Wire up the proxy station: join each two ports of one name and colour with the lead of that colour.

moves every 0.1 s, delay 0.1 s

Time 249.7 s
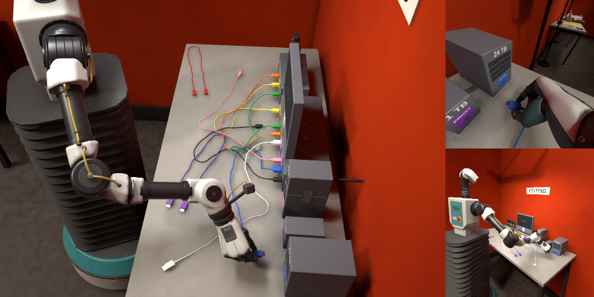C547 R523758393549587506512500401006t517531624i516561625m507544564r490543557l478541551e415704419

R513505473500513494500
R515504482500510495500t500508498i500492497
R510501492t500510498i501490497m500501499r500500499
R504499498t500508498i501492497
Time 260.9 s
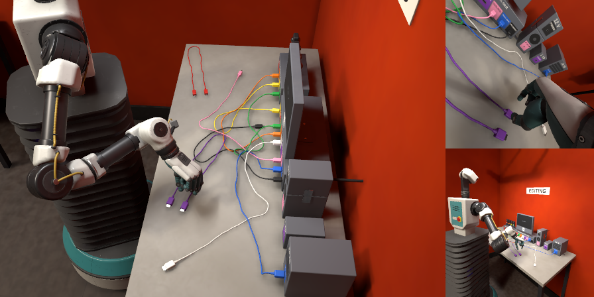C547 R474754446492597477595501469017t514524624i515570625m506543574r490540566l479539560e389705417

hold
hold
R498508498499501500500t501499500i500501500
R495517495
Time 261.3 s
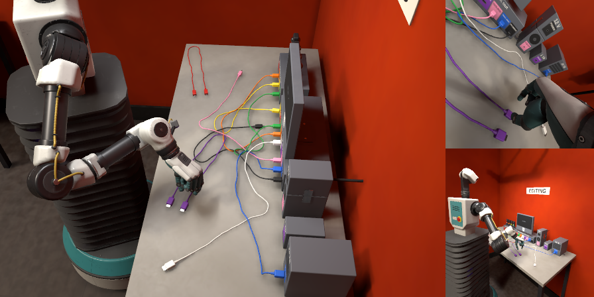C547 R474754446492597476595501469017t514524624i515570625m506543574r490540566l479539560e389705417

R494523494499502500500
R494522494
R497518496
R498513498
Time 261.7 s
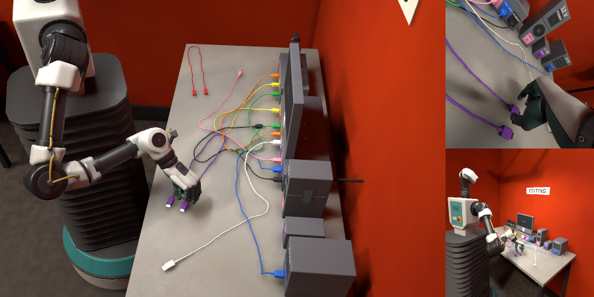C547 R472763443491597476594500467019t515523624i515571625m506543574r490540566l479539560e383710423

R500506500
hold
hold
R500500503t500505500i500495500
R499501504
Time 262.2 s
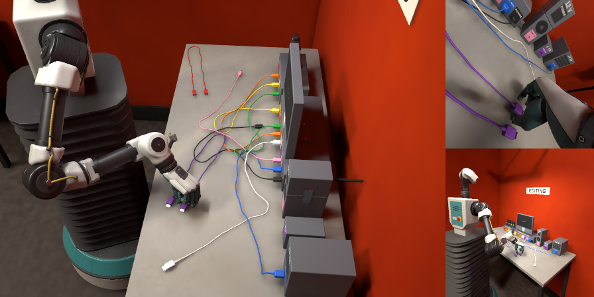C547 R472766442491597476594500467019t515523624i515571625m506543574r490540566l479539560e381712424

Ri500495500
R499499502t500504500i500494500
Ri500494500
Rt499504500i500494500
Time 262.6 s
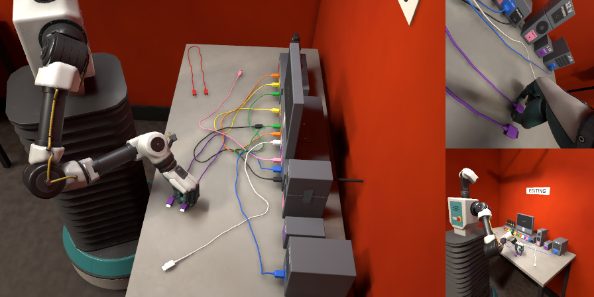C547 R471766443491597476594500467011t515529624i515566626m506543574r490540566l479539560e381713426

Rt500504500i501493500
R500498501t500501500i501497499
R500492502t501506498i502491497m500500499r500500499l500500499
R501483505t501513495i502486494m500500497r500500497l500500497
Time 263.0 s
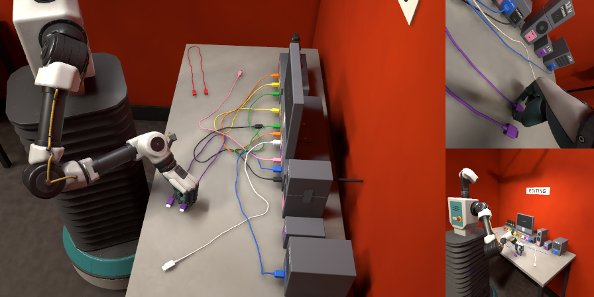C547 R471766443491597476594500467007t515530625i516561626m506543574r490540566l479539560e381713426

R503478512500494500500t501513496i501489496
R504479519500487500500t501508498i501494498m500500497r500500497l501500497
R505482526500480500500m500500497r500500497
R506486532500475500500m500500497l500500498
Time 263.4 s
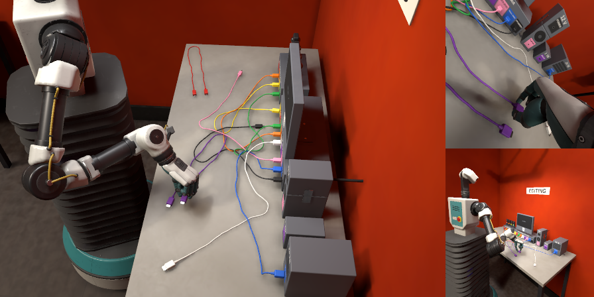C547 R472759446493597475597500475006t515531624i516560625m506543571r490540563l479540557e383709422

R506491534500472500500m500500497r500500497l500500498
R507495534500470500500
R507499532500469500500t502509498i501491498m500500497r500501497l500501498
R506503530500470500500t502511497i501490497m500500497l500501498
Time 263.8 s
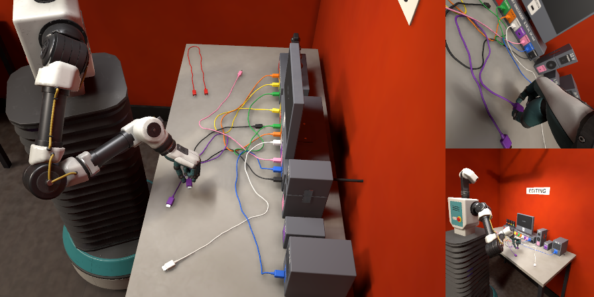C547 R475755459503596474599500513006t515531624i516560625m506544568r491540559l479540554e382712424

R505506529500470500500t502513496i502488496m500500497
R506508528500469500500t502514496i502486495m500501498r499501499l500501499
R509509526500469500500t502516495i502485495m500501498l500501499
R512510524501469500500t502517495i502484494r499501499
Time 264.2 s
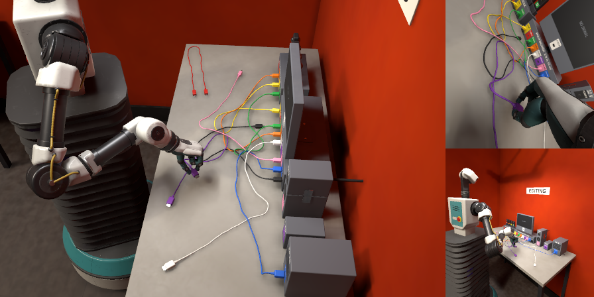C547 R477757470514596477585500553006t516531624i516560625m506544564r490541557l479541552e383714426

R518510520501469500500r500501499
R523510515500469500500
R528509509500469501500
R530507505500470501500
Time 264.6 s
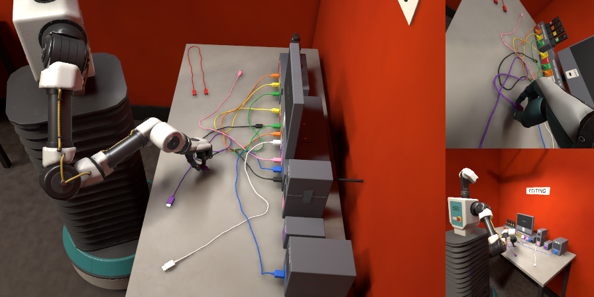C547 R484762478522596485555500583006t516532624i516560625m506545563r490542556l478542551e392715426

R530504502500474500500
R529503500500477500500
R527502500500481500500
R524502500501485500500
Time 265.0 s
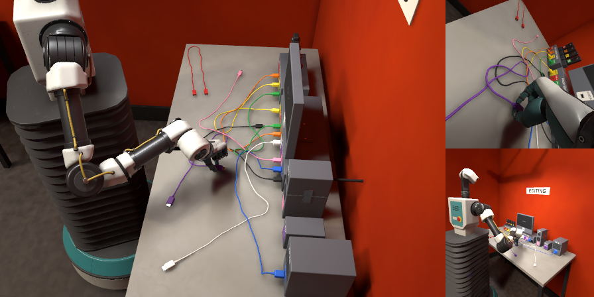C547 R497764479525597494520501598006t516532624i516560625m506545563r490542556l478542551e408716428

R519502500501491500500
R515501500500496500500t502511497i501489497r500501499
R509500501t501507498i500494498
Rr500501500
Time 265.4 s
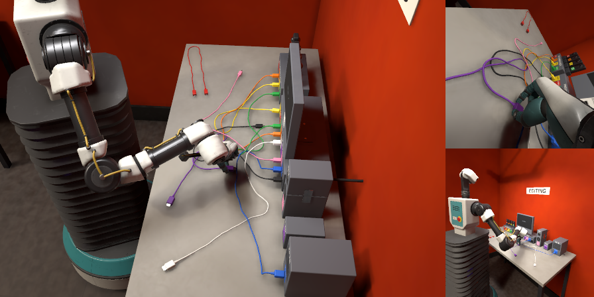C547 R505766479526597499506500600006t516531624i516560626m506545563r490542556l478542551e418719434

Ri501493498
hold
hold
hold
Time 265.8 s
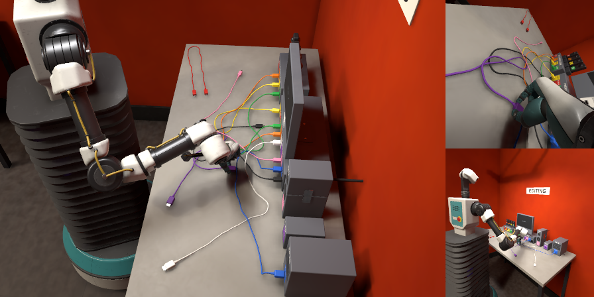C547 R506766479526597499506500600006t516531624i515561626m506545563r490543556l478542551e419720435

hold
R498498500
hold
hold
hold
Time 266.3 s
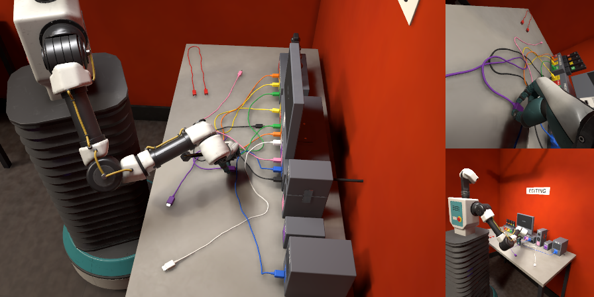C547 R506766479526597498506500600006t516531624i515561626m506545563r490543556l478542551e418719435

Rt501505499i501494498m500500501
Rt500502500i500498500m500500501
Rt500499500i500501500m500500499
Rt500497500i500503500m500500499
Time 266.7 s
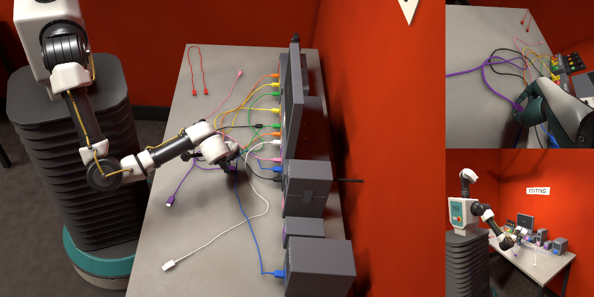C547 R506766479526597498506500600007t516531624i515562626m506545564r490543556l478542551e418719435

Rt500495500i500505500
Rt500492500i500510500m500499505r500498503l500499501
Ri500507500m500499504r500497504l500498505
Rt500498500m500499509r500498506l500499504
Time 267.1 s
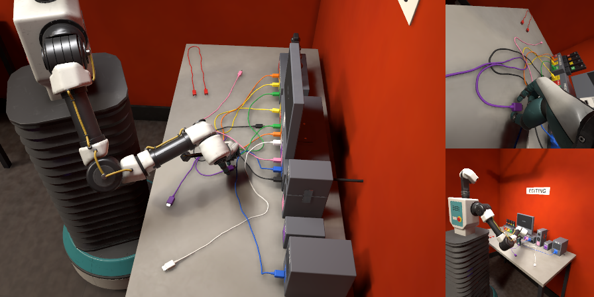C547 R506766479526597498506500600018t516524624i515569626m506544565r490542558l478541552e418719435

Rm500500506l500499502
Rm500500506l500500502
Rt499500500m500500502r500500502
R499497501m500500502r500500502l501500502
R499494501r500500502l501500502
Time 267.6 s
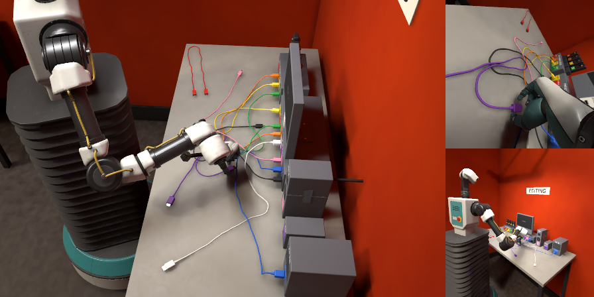C547 R506766479526597498506500600019t516523624i515571626m507543573r490540563l478540557e418719435

R499487500r500500502
R499480500500503500500l500500502
R499480499500509502500
R499483497501516504500l500499501
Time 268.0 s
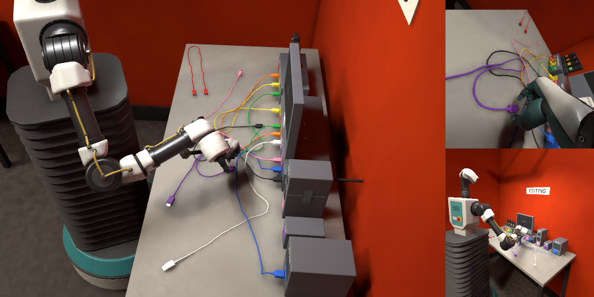C547 R506761479526597498507500600019t515523624i515571626m507543574r490540566l479540559e418717432

R497487495502522506500
R496489492502526507500
R496490491503529507500
R496492491503530507500
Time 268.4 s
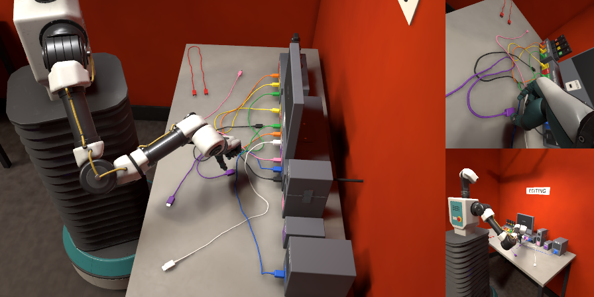C547 R504756476517598494535500594019t515523624i515571626m507543574r490540566l478539560e416713427

R496495491504530507500
R495496491505530506500
R496497490506530505500
R495498490507530505500
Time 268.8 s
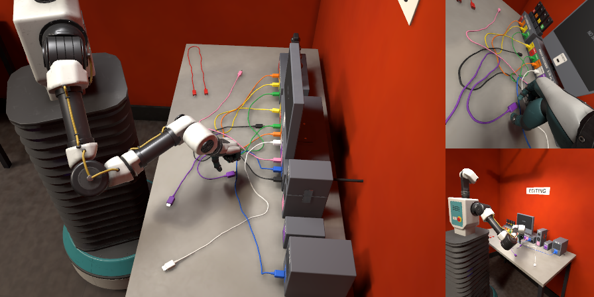C547 R502754472505600495570500571019t515523624i515571626m507543574r490540566l478539560e412709422

R495498490507530505500
R495498491507530504500
R496498491507531503500
R495499491508530502500
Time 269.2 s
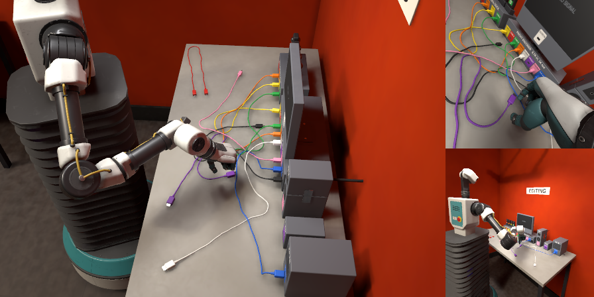C547 R500754468499600505593500537019t515523624i515571626m507543574r490540566l478539560e408704417

R495499491508530501500
R495499491508530500500
R495499491508531499500
R494500491508530499500
